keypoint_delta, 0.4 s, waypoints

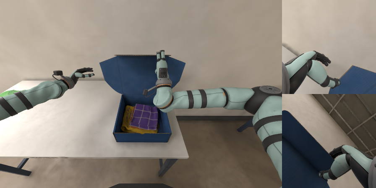R 81 179 441, -1 1 100, 0 -100 1, 43, tips 13 12 105, 18 68 105, 4 68 105. L -286 270 491, 88 9 48, 48 0 -88, 52, tips 13 -7 104, 18 -72 106, 4 -72 105. Base. Head 0 35. Camera 583, 0 67 74, 100 0 0

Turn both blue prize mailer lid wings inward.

R499459519501524490501534504t500500500i500500500m500500500 L500500500502500496497500504t500500500i500501500m500500500 B500500500 E500501
